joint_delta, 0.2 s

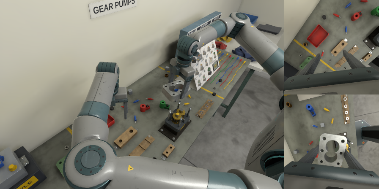R joints 107 29 -99 112 -77 85 11, 536 -95 203, 0 0 -100, -94 34 -1, 96. L joints 98 38 -94 90 96 -91 11, 664 237 172, 0 0 -100, -64 -76 0, 98. Torso joints 715. Base. Camera 271 525 777, 45 -56 -69, -76 -65 4

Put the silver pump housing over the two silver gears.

R500468523556508496478490 L500500500501500500500500 B500500500
